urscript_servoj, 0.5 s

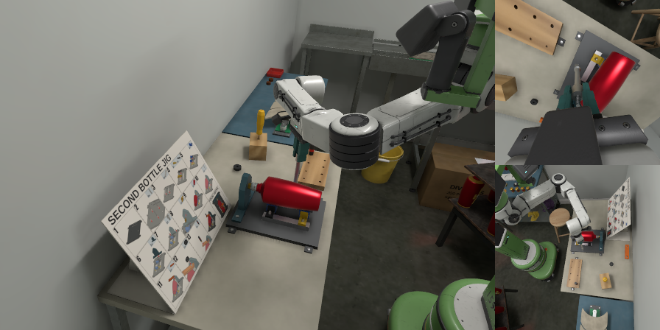R joints -54 82 98 115 -80 -86 83, 708 -26 189, 0 0 -100, -58 81 0, 21. Torso joints 496. Base. Camera 616 934 797, 22 -79 -57, -96 -29 4
servoj([-0.9455, 1.4291, 1.7031, 1.9986, -1.3897, -1.5091, 1.4526])
rq_move(198)
set_torso([0.496])
set_base([0.000, 0.000, 0.0000])

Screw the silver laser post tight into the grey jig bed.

servoj([-0.9379, 1.4672, 1.7336, 2.0033, -1.4018, -1.4663, 2.4647])
rq_move(255)
set_base([0.000, 0.000, -0.0001])
